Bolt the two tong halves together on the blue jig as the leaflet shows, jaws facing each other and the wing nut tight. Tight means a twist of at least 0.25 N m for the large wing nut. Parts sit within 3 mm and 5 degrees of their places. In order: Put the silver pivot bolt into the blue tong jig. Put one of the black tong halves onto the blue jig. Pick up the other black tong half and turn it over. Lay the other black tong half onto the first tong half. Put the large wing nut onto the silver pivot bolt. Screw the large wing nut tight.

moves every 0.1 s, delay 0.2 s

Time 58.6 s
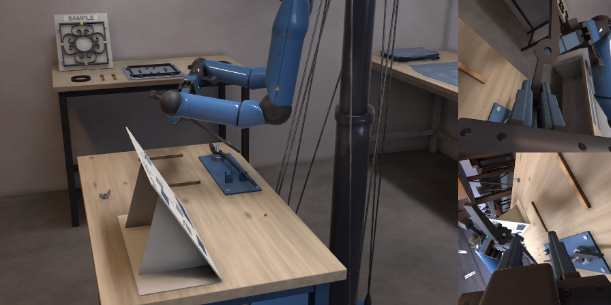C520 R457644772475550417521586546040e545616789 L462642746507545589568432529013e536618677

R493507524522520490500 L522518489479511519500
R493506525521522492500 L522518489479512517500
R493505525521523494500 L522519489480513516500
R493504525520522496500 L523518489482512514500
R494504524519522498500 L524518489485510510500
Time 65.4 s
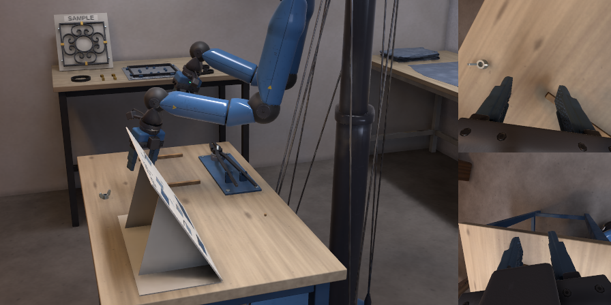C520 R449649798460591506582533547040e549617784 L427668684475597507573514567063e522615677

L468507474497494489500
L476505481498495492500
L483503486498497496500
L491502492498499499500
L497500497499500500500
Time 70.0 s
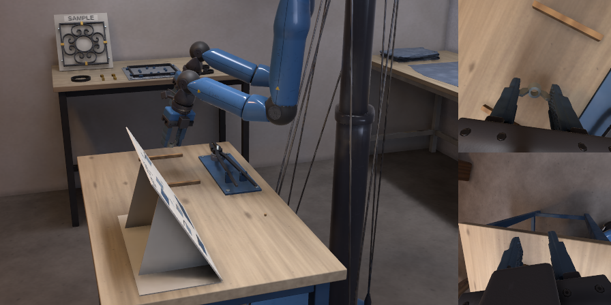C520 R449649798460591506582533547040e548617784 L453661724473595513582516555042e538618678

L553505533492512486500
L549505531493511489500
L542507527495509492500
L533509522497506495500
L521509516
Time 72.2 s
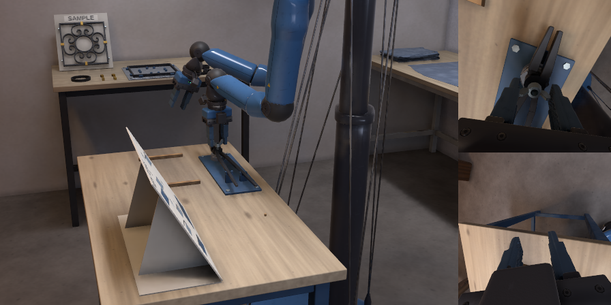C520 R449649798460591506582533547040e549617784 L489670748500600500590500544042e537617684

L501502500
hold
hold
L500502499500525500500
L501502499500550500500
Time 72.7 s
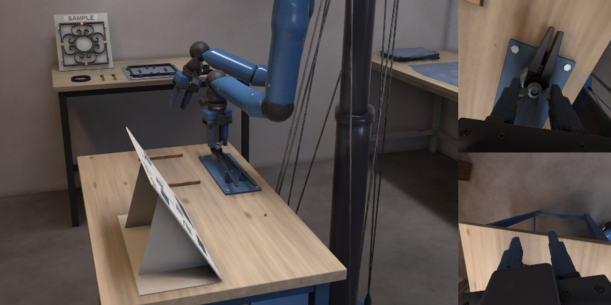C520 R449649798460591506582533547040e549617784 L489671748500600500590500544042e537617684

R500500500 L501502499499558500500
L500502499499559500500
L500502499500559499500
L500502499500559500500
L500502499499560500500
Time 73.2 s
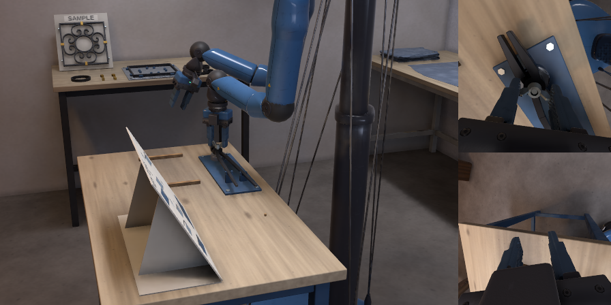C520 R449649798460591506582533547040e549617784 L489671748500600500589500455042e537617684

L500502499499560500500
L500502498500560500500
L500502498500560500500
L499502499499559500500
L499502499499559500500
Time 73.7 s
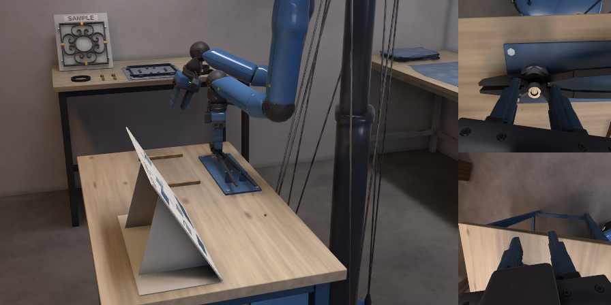C520 R449649798460591506582533547040e549617784 L489671748500600500497500400042e537617684

L499502499499560500500
L499502499500560500500
L499502499500560500500
L499502499499560500500
L499502500499559500500
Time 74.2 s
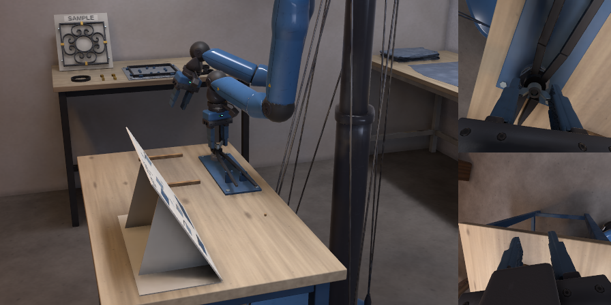C520 R449649798460591506582533547040e549617784 L489671748500600500409500459042e537617684

L499502500500559500500
L499502500500560500500
L499502500500560500500
L500502500500560500500
L500502500500559500500
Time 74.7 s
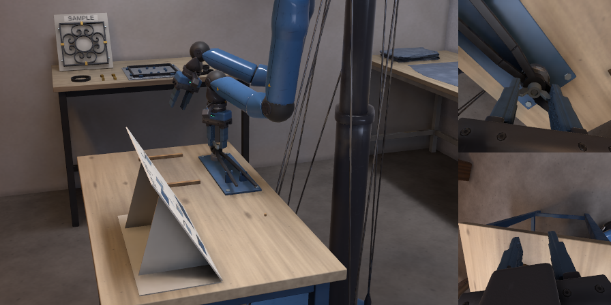C520 R449649798460591506582533547040e549617784 L489671748500600500423500564042e537617684

L500502500500559500500
L500502500500560500500
L500502500500560500500
L500502500500556500510
L500502500500534500509
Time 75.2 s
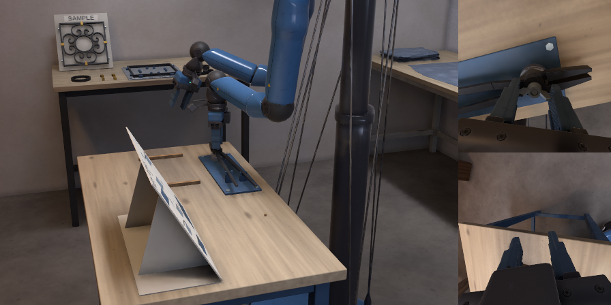C520 R449649798460591506582533547040e549617784 L489672748500600500525500597042e537617684

L500502499500512500500
hold
hold
L500501500
L500500500500496500500
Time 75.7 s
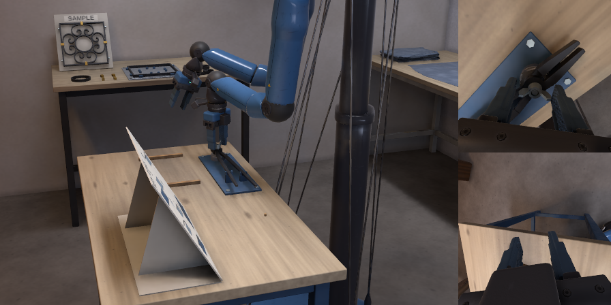C520 R449650798460591506582533547040e549617784 L489672748500600500562500579051e537617684

L501499500500476500500
L501499500500453500500
L501499500500443500500
L500499500500441500500
L500500500500441501500
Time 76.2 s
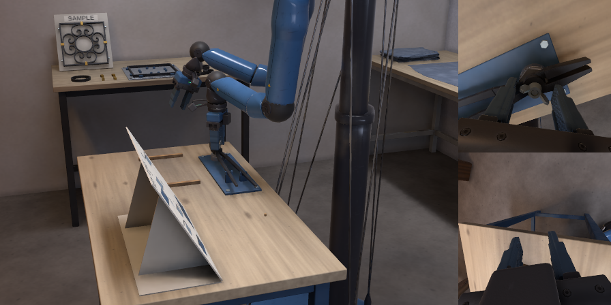C520 R449649798460591506582533547040e549617784 L489672748500600500519500598051e537617684

L500500500500441501500
L500500500500442500500
L500500499500442500500
L500500499500441500500
L500500500500441500500
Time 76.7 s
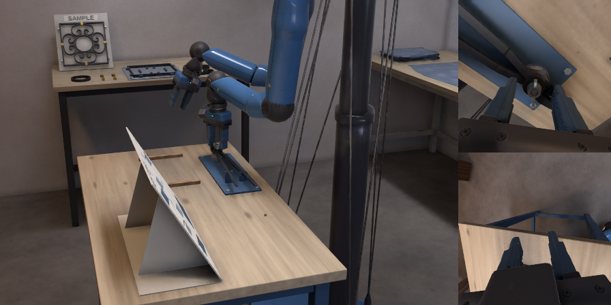C520 R449649798460591506582533547040e549617784 L489672748500600500420500560051e537617684

L500499500500441500500
L500499500500441500500
L500500500500442500500
L501500500500441500500
L501500500500441500500
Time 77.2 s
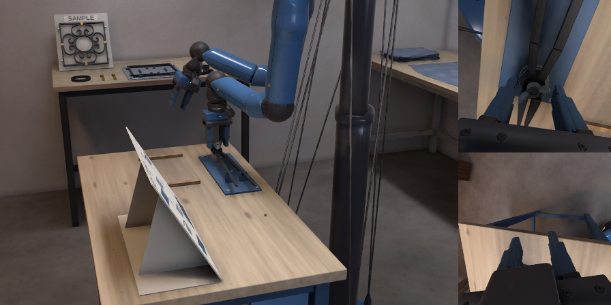C520 R449649798460591506582533547040e549617784 L489672748500600499412500453051e537617684

L500500500500442501500
L500500500500442501500
L500500500501446500460
L500500500501467500460
L500499500500489500460
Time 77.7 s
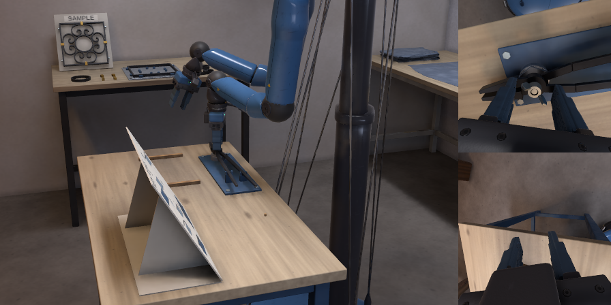C520 R449649798460591506582533547040e549617784 L489672748500600499502499400051e537617684

L500499500500498500460
L500500500500500500471
hold
hold
hold
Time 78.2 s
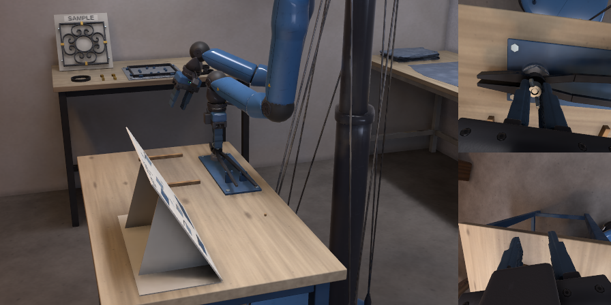C520 R449649798460591506582533547040e549617784 L489672748500600500522500402017e537617684

L500500500500525500500
L500500500500550500500
L500500500500558500500
L500500500499559500500
L500500499499559500500
L500500499500559500500
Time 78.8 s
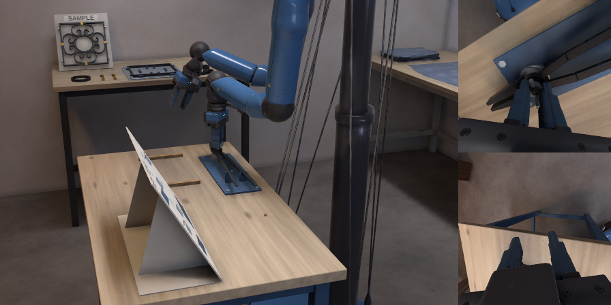C520 R449650798460591506582533547040e549617784 L489672748500600500453500412017e537617684

L500500499500559500500
L500500499499559500500
L500500499499558500500
L500500499499559500500
L500500499499559500500
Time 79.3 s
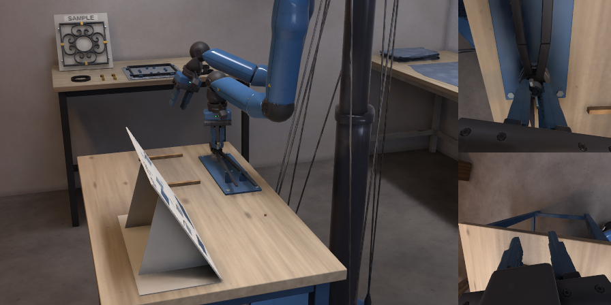C520 R449649798460591506582533547040e549617784 L489672748500600500400500504017e537617684

L500500499499559500500
L499500499500559500500
L499500499500559500500
L499500499500559501500
L499500499500559501500
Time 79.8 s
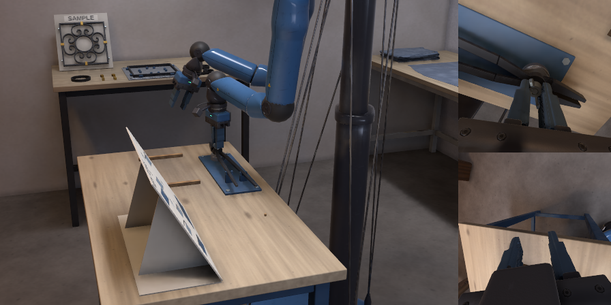C520 R449649798460591506582533547040e549617784 L489672748501600500460500592017e537617684

L499500499500559501500
L499500500499555500500
L499500500499535500500
L499500500500514501500
L499500500500505501500
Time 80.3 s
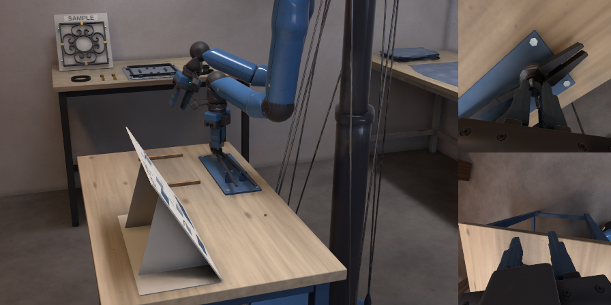C520 R449649798460591506582533547040e549617784 L489672748500600499560500580017e537617684

L499500500500503500500
L499500500500502500500
L499500500500502501534
hold
hold
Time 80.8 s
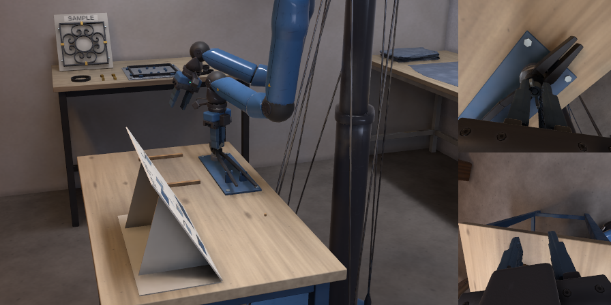C520 R449649798460591506582533547040e549617784 L489672748500600499567500574017e537617684

L499500500500500500500
hold
hold
hold
hold
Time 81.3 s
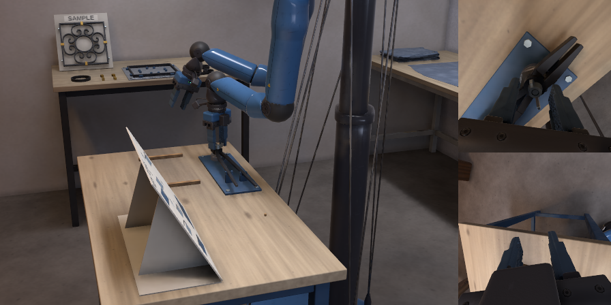C520 R449650798460591506582533547040e549617784 L489672748500600499568500573051e537617684

L501500500500496500500
L500500500500475500500
L500500500500453501500
L500500500500443501500
L500500500500441500500
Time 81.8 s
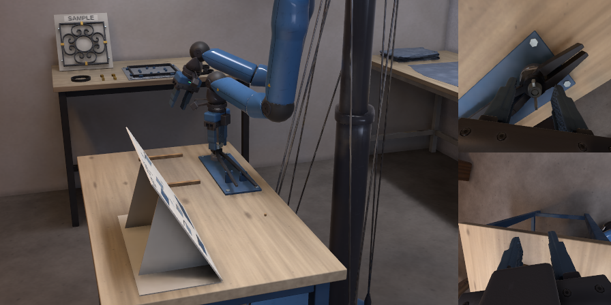C520 R449649798460591506582533547040e549617784 L489672748500600499546500589051e537617684

L500500500500441500500
L500499500500441500500
L500499500500442500500
L500500500500442501500
L500500500500441501500
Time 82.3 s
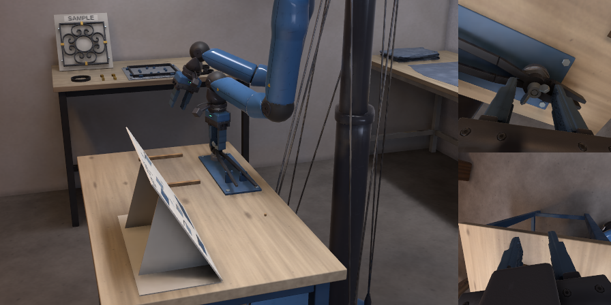C520 R449649798460591506582533547040e549617784 L489672748500600499441500581051e537617684

L500500500500441500500
L500500500500442500500
L500500500500446500460
L501499500500466500460
L500499500500488500460
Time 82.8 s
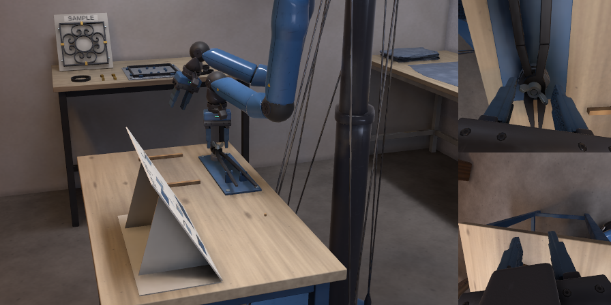C520 R449649798460591506582533547040e549617784 L489672748500600499401500483051e537617684

hold
L500500500500500500460
L500500500500501500490
L500500499500501500481
hold
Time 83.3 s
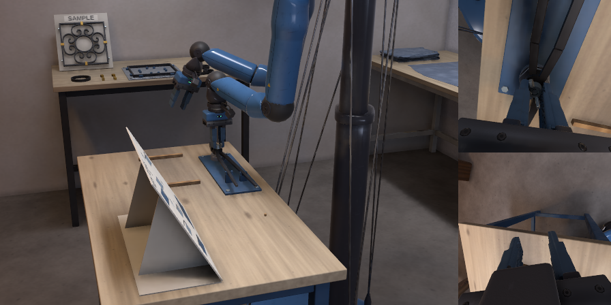C520 R449649798460591506582533547040e549617784 L489672748500600499407500463018e537617684

hold
hold
L500500500
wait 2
L500500500500525500500
L500500500500550500500
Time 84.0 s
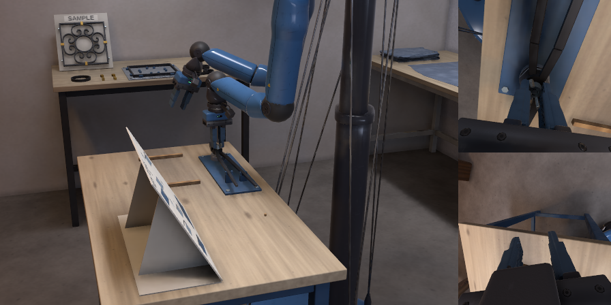C520 R449649798460591506582533547040e549617784 L489672748500600499407500464017e537617684

L500500500500557500500
L500500500500558500500
L500500500500559500500
L500500500500559500500
L500500499500559500500
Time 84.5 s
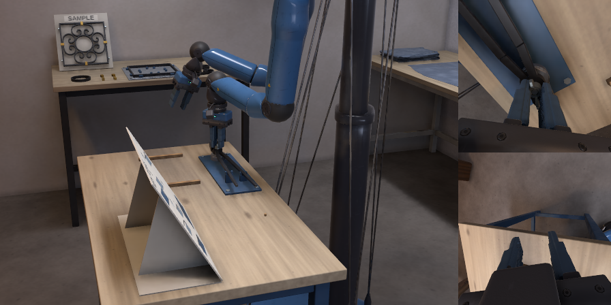C520 R449649798460591506582533547040e549617784 L489672748500600500415500553017e537617684

L500500499500559500500
L500500499499559500500
L500500500499559500500
L500500499500558500500
L500500499500554500534
